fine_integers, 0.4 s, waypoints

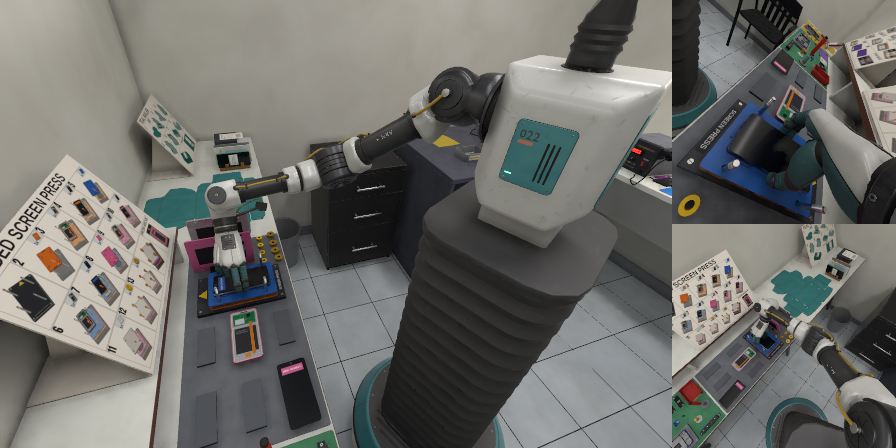R 392 -502 51, 1 2 -100, 43 90 2, 65, tips 15 7 125, 24 86 125, 7 87 125, -10 42 56, -22 41 51. Base. Camera 637 113 702, -56 -57 -60, -72 69 3
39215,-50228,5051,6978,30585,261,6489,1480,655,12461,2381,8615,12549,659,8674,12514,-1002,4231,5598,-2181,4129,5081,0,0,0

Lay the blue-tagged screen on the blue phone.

39241,-50203,4972,6850,30613,237,7360,1484,186,12454,2393,9069,12565,663,9148,12507,-1014,4253,5572,-2142,4130,5079,3,35,0
